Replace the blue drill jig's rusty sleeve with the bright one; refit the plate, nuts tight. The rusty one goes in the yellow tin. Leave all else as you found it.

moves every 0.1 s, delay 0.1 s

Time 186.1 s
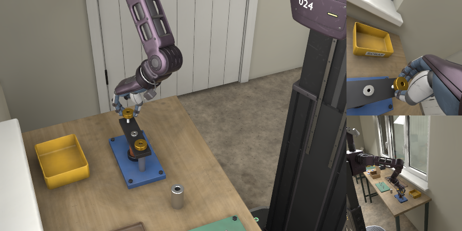C541 R473701491500600500409500542022t511524604i520558605m505558605r492536547l482535543e481607522

R501497527500547500500e501500505
R501498527500550500500e500497503
R501501524500549500500
R501504522501549500500
R501514520501549500500
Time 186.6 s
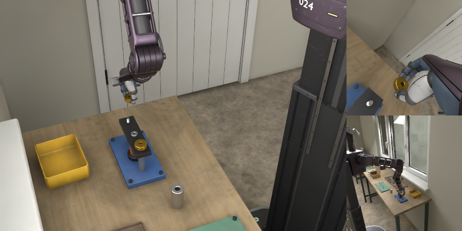C541 R473701504500600500473500596022t511524604i520558605m505558605r492536547l482535543e482608525

R502526518500549500500
R502538514500548500500
R501544509500547500500
R501542505500540500500
R501537504500531500500
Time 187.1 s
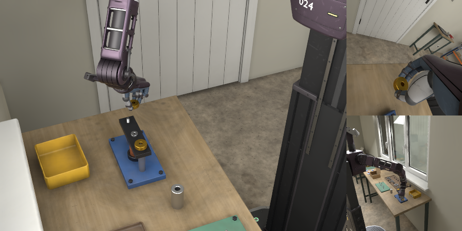C541 R473718512501600501557499582022t511524604i520558605m505558605r492536547l482535543e485623520

R501528503499519501500
R501518502t504523491i498488496
R500509500
hold
hold
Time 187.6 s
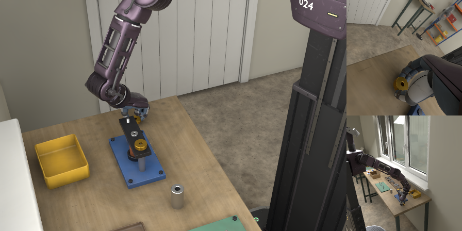C541 R473729513500600500574500567022t512524604i520558605m505558605r492536547l482535543e489632515

hold
R501499500t503520493i499489497m500490496
Rt501508498i499495499m500496499
R501498500t500499500i500501500m500501500
R501496500t500498500i500503500m500503500
R501487500500502500500t500496500i500505500m500505500
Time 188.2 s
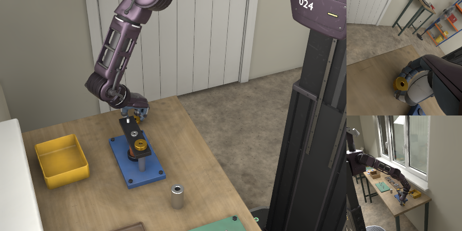C541 R473729513500600500574500567024t512522604i520559605m505559605r492536547l482535543e489632516

R501478499498505501500t500488500i499511500m500511500r500499503l500500502
R502475499492517506500i499508500m500508500l500499502
R504475499486530509500i500504500m500504500r500498506l500498505
R504474499484538510500t501498500r500500504l500499503e504468550
R504474498485542509500r500500503
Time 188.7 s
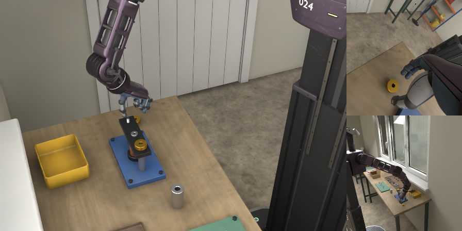C541 R473720512492599490587512548046t512511604i520569605m505569605r492535550l482534545e487620529

R504475496486544507500r500500502l501500501
R503475495487545505500
R503476493487547503500l500500501
R503477490487549501500r500500501l500500501
R504478485487550499500l500500501
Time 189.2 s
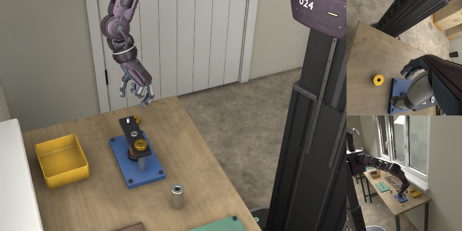C541 R474706510467593483591526467046t513510604i520569605m505569605r492534554l482533548e493607552

R504479479487550496500l500500501
R505483473487549492500r500499501l500500501
R505488469488548489500
R505491466489547487500
R505491465490546486500
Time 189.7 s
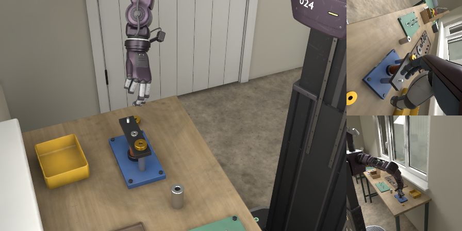C541 R476697498468595495521502402046t513510604i520569605m505569605r492534556l482533549e498602558

R505490463491546485500
R505491464492545485500e488510483
R505492463493546486500
R504492461495547487500
R507492456498548490500
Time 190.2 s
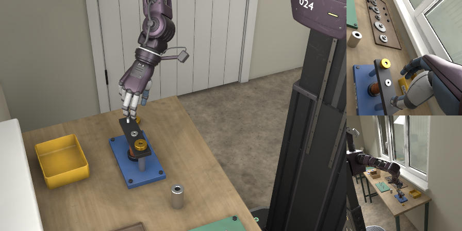C541 R479693481490600498447493416046t513510604i520569605m505569605r492534556l482533550e493606551

R508491454501545495500e479527442
R507493469503528498500
R503496488502510500500
hold
hold
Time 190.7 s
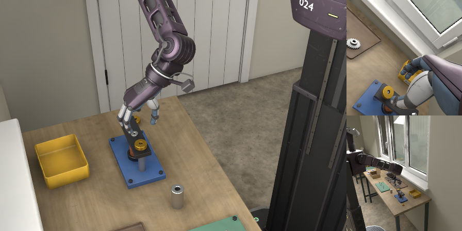C541 R483690464500600501408500461046t513510604i520569605m505569605r492534556l482533550e486616532

R500500500
hold
R501503498500505500500
R500507499500514500500
R501511499500520500500e498510481
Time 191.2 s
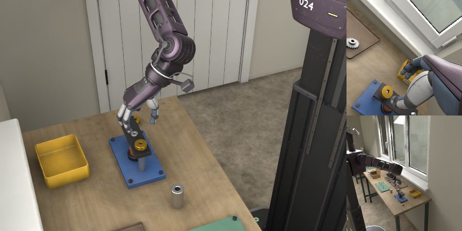C541 R482691464500600500406500466046t513510604i520569605m505569605r492534556l482533550e486618530

R503513498500522500500e489494464
R501513499500522500500e483476447
R498516500501528500500e486473436
R497521501501537501500e495484434
R498522501501534501500e503501451
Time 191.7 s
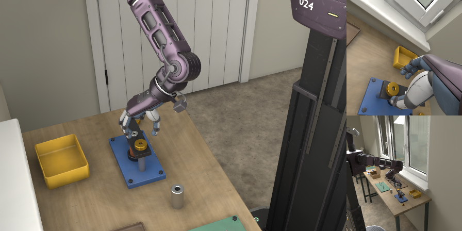C541 R482699464501600500401501511046t513510604i520569605m505569605r492534556l482533550e481611502

R500520500501522500500e505510475
R502514501500511500500e504510490
R502506501500504500500
hold
hold
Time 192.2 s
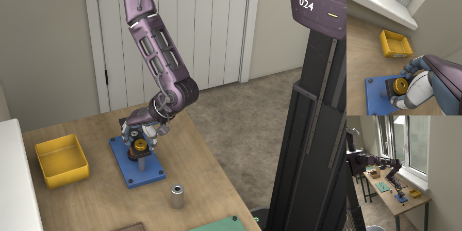C541 R482707465500600500408500539046t513510604i520569605m505569605r492534556l482533550e482614495

Rt500502500i500499500m500499500
Rt500512500i500488500m500488500
Rt500512500m500488500
Rt500511500i500488500m500487500
Rt500505500i500495500m500499499
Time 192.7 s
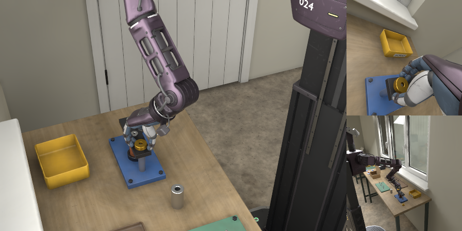C541 R482707464500600500408500539026t513520604i520559605m505559606r492534556l482533550e482614495

Rt500503499i499498499m500497498
Rt501514496i498494498m500492497r500500498l501500499
Rt502521493i498490497m499488496l501500498
Rt501516495i499491498m499490497r500500497
R501499500500486500500t502517495i499490497m500489496l500500498
R501499500500463500500r500500498l500500498e497500527
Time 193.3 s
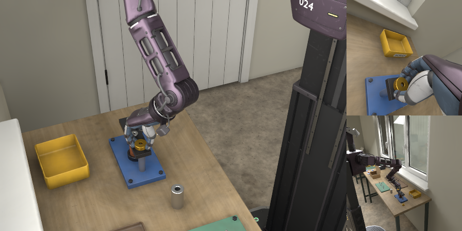C541 R482707464500600500405500532022t513522604i520557605m505557605r492533553l482533547e482614496

R501499500500448500500t501517495r500500498e498504549
R502499499499443500500i499491498r500500498l500500498e501504559
R502499499499443500500t501519494r500500498e505501560
R501499499499443501500t501521493i498489497m499488496r500500498l500501498e509500556
R501499499499442501500t502524491i498488496m499487495r500501498
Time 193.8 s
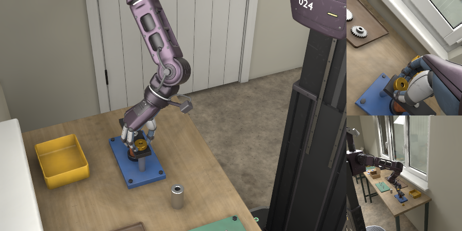C541 R482707465500600500422500437022t513522604i520556605m505557605r492533550l482533545e483615524

R501499499499443501500t503525491i498488496m500486495
R501499498500442500500m500487495l500501499
R501499498500443500500r499501499
R501499498500443500500
R501499499500442500500
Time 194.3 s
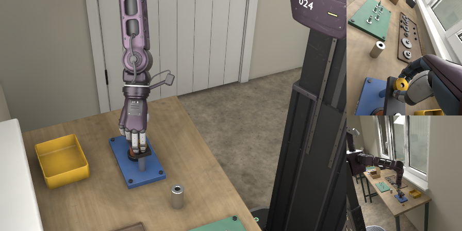C541 R482706465499600499505499400022t514521604i520556605m504556605r492535548l482535543e483609527

R501499498500443499500t500526490r500501499e497509475
R501499498501443499500
R501499499501444500500
R502499498500443500500
R502499498500443500500
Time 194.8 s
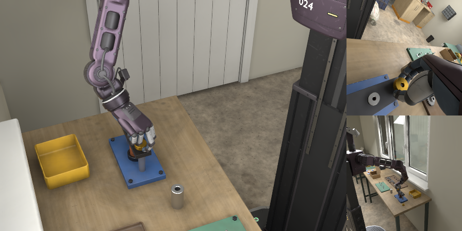C541 R482706465500600499593499463022t513522604i520556605m504556605r492536547l482535543e481613508

R502499498501442500500
R502499498501443501500
R502499498500443500500
R502499498500443500500
R502499499500443501500
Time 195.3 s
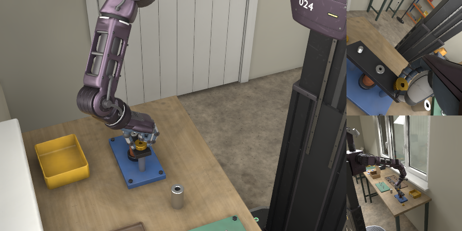C541 R481706465501600500578499563022t513522604i520556605m504556605r492536547l482535543e484615488

R502499499500443501500t500525491
R502499499500443500500
R502499499501443500500e504485480
R502499499500443501500
R502499500500443501500e500489495
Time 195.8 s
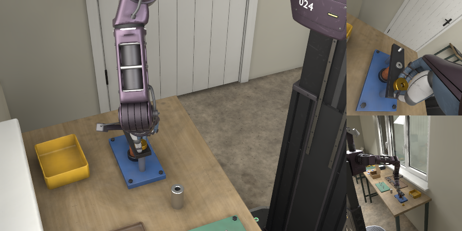C541 R481706464500600500485500599022t513522604i520556605m504556605r492536547l482535543e486608477

R502499500500443500500e496496508
R502499500500444500500e495498511
R502499500500444500500e493500519
R502499500500443500500e491504530
R501499500499443500500e489505543
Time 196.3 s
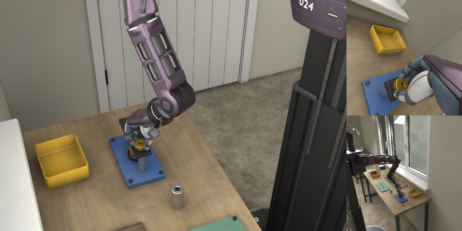C541 R482706464500600501407500536022t513522604i520556605m504556605r492536547l482535543e483607485

R501499500499458501500e492505537
R501499500499480501500
hold
Rt500525490
R501499500t500524491m500488495
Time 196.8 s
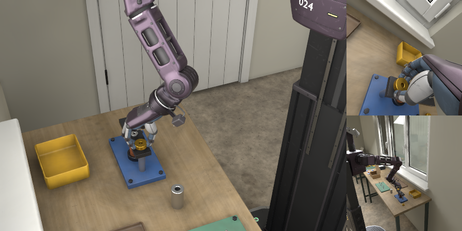C541 R482706464500600500400500498022t512522604i520556605m504557605r492536547l482535543e481608495

R501499500500501500500t500512497i499494499m500494498
R501499500500502500500t501500500i500501500m500499500e500503505
R501499500500505500500t501497500i500502500m500502500e500506509
R501500500500509500500t501496500i500504500m500504500e501508506
R501500500500522500500t501492500i500508500m500507499r500500501l500500501
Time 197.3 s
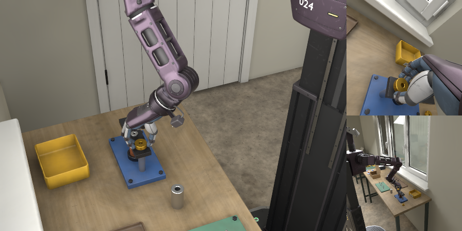C541 R482706464500600500400500504026t512520604i520558605m504559606r492536547l482535543e481609496

R501500500500540500500t501494500m501506500r500499503l501498503e504508486
R501500500500552500500t500497500i500503500m501503500r500497504l500498504e506503474
R501499499501556500500r500499505l500499502e507498468
R501499499501557500500l500500501e507496471
R501499500500557500500r500501503l500500501e505499481
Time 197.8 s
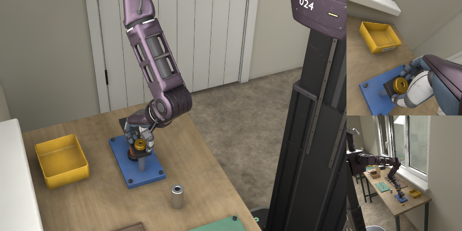C541 R482706464500600501441500581038t512514604i520565605m505565606r492534553l482533546e484611485

R501499500500556500500r500500502e504501489
R501499500500557500500r500500502l500500501
R501499500500557500500l500500501
R501499500500555500500l500500501
R502499500500555500500l501500501e498509514
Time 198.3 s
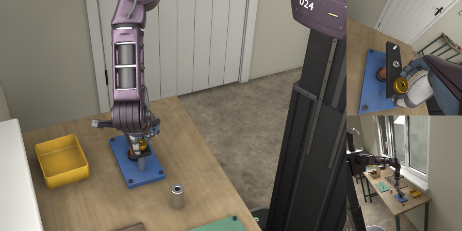C541 R481706464500600500540500592038t512514604i520564605m505565606r492534555l482533548e485615486

R502500500500556500500l501500502
R502500500500555500500
R501499501500555500500
R501499501499556500500
R502499501499556500500
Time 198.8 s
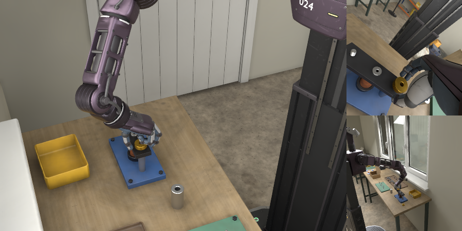C541 R481706464500600500599500513038t512514604i520564605m505565606r492534555l482533550e483618500

R502499501499555500500
R502499500499555500500
R502500500500555500500
R502499499500556500500
R503499500499556500500
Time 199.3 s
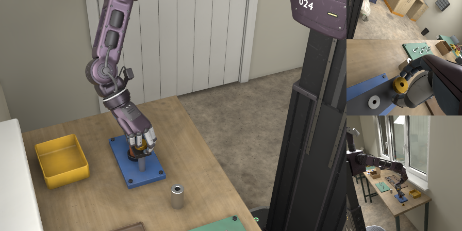C541 R481706464500600501562500422038t512514604i520564605m505565606r492534555l482533550e483615522

R503499499499556500500
R504499498499555500500
R503498497498556500500e494483491
R500498498499557501500e500501500
R500500502501557500500e507521509
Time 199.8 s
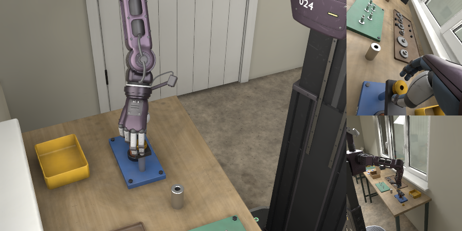C541 R482706463500600498475498403038t512514604i520564605m505565606r492534555l482533550e481607524

R501500503501556500500e509529507
R501500502501556500500
R501500499501555500500
R501500498501556500500e502521468
R503501497500553500500e495503450
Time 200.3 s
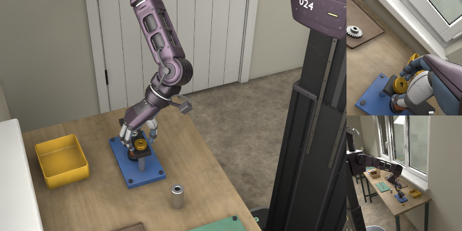C541 R482706465501600500402501481038t512514604i520564605m505565606r492534555l482533550e484621519

R502501497500547501500e491483434
R498498498501541502500e494477437
R497497498501527502500e498483462
hold
hold
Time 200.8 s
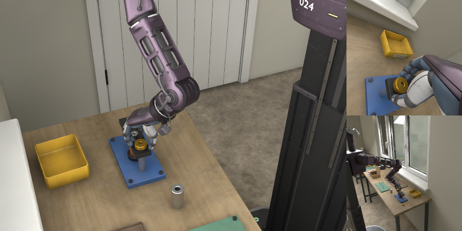C541 R482706464500600501408499539038t512514604i520564605m505565606r492534555l482533550e482615496

hold
R501499499
R501499498500500500500
Rt500511500i500489500m500489500
Rt500512500i500488500m500488500
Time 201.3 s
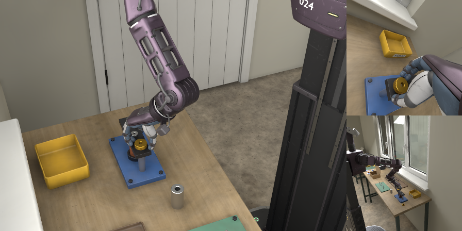C541 R482706464500600501408499539033t512516604i520562605m505562606r492534555l482533550e482615496

Rt500504500i500496500m500496499
Rt501507498i499498499m500497498r500500499l500500499
Rt502518494i499494497m500492496r500500497l500500498
Rt503524491i499489496m500488495
R501499500500490500500t502522492l501500498
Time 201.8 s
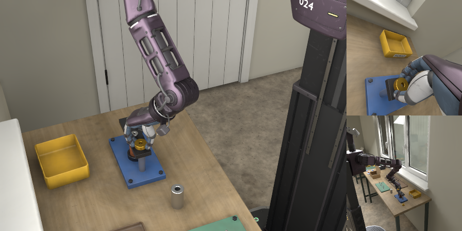C541 R482706464500600501408500539023t513523604i520557605m505559605r492534554l482533549e482615496

R501500501500468500500t502524492i498487497m499485495r500500498l501500498e497499522
R501499500500450500500m499486495r500500498e497501544
R501499500499444500500t501524491r500500498l500500498e500503558
R501500500499442500500e505502562
R501500500500442500500r500500498l500500498e508499557
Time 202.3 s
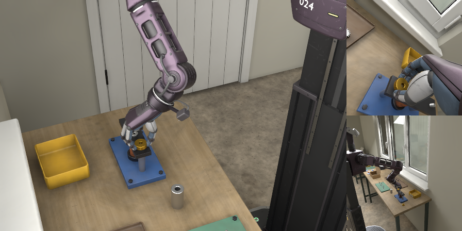C541 R482706464500600500409500459022t513522604i519556605m504557605r492534551l482533546e482615517

R501499500500442501500e508495545
R500499500499442501500
R500499499499442500500i499488496r500501498l500501499
R500499499499443500500
R500499498500443500500
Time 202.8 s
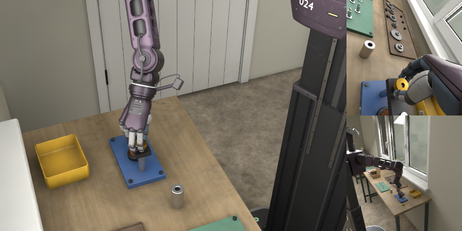C541 R482706465499600500480500402022t513522604i520556605m504557605r492534548l482534544e483611529

R500499498500442500500e494497477
R500499498500442500500
R500499499501443500500t499526491i499490497m500489496r499501499l500501499e498512472
R500499498501443500500
R500499498501443500500
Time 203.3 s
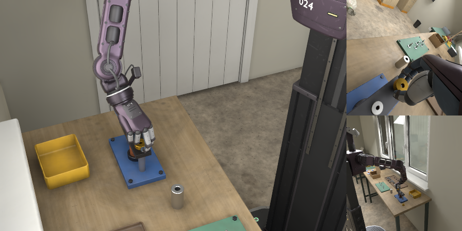C541 R482706465500600499581500442022t513522604i520556605m504557605r491535547l482535543e481612514

R501499497500443500500e502512456
R501500497500442500500
R502500498501443500500
R502499497501443500500
R502499497501443500500
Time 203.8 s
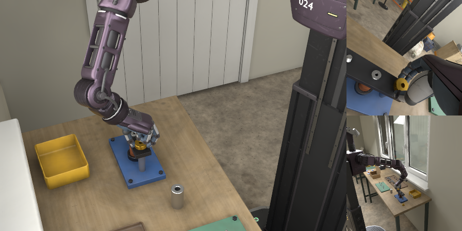C541 R481706465500600500595500531022t513522604i520556605m505557605r491536547l482535543e482615496

R502499498500442500500
R503499498500443500500
R503500498500443500500
R503500499500442501500
R503499499500442501500e502484484
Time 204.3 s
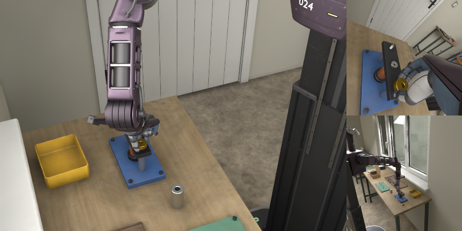C541 R481706465501600500521500598022t513522604i520556605m505557606r491536547l482535543e485612483

R503499499500442500500
R503500500501442500500e500490495
R503500500500443500500e497495505
R502499500500443500500e493500519
R502500500500443500500e491504529
